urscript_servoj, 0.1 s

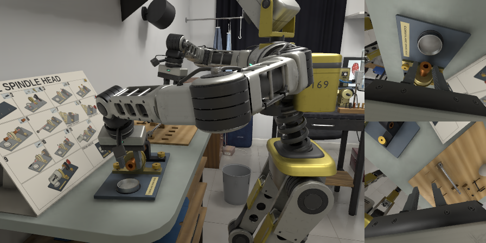R joints 92 42 -76 117 -91 100 16, 404 -140 1050, 15 0 -99, 84 -52 12, 33. L joints 80 60 -88 98 -76 68 125, 453 222 930, 2 -42 -91, 100 4 0, 37. Torso joints 426. Base. Camera 216 874 1229, 13 -96 -26, -99 -13 -2
servoj([1.5996, 0.7343, -1.3346, 2.0357, -1.5799, 1.7491, 0.2721]) # right
rq_move(178) # right
servoj([1.3942, 1.0523, -1.5369, 1.7140, -1.3199, 1.1937, 2.1878]) # left
rq_move(169) # left
set_torso([0.426])
set_base([0.000, 0.000, 0.0000])

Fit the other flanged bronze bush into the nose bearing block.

servoj([1.5990, 0.7351, -1.3347, 2.0349, -1.5802, 1.7485, 0.2704]) # right
servoj([1.4394, 1.0518, -1.5138, 1.7215, -1.3182, 1.2767, 2.0900]) # left
rq_move(76) # left
set_base([0.000, 0.000, -0.0004])
